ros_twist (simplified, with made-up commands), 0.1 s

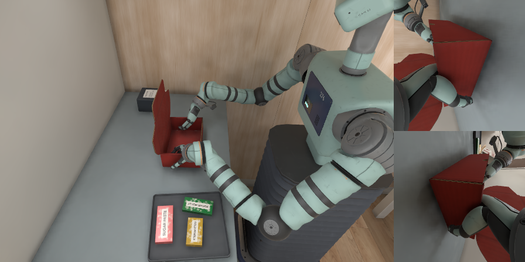R 540 -184 33, 64 -9 -77, 12 99 -2, 25, tips 12 19 104, 18 57 105, 3 57 105. L 552 37 33, 64 8 -76, -10 100 2, 35, tips 13 -12 105, 18 -60 105, 4 -60 106. Base. Camera 440 638 720, 3 -75 -66, -100 -6 2

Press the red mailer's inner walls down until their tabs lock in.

right_twist: {linear: {x: -0.022, y: -0.016, z: 0.161}, angular: {x: 0.28, y: 0.37, z: 0.00}}
right_gripper: {position: 0.043}
right_thumb: {thumb_x: 0.000, thumb_y: 0.000, thumb_z: 0.000}
right_index: {index_x: 0.000, index_y: 0.000, index_z: 0.000}
right_middle: {middle_x: 0.000, middle_y: 0.000, middle_z: 0.000}
left_twist: {linear: {x: -0.037, y: 0.024, z: 0.152}, angular: {x: -0.26, y: 0.40, z: 0.01}}
left_gripper: {position: 0.045}
left_thumb: {thumb_x: 0.000, thumb_y: 0.000, thumb_z: 0.000}
left_index: {index_x: 0.000, index_y: 0.000, index_z: 0.000}
left_middle: {middle_x: 0.000, middle_y: 0.000, middle_z: 0.000}
cmd_vel: {linear: {x: 0.000, y: 0.000}, angular: {z: 0.00}}
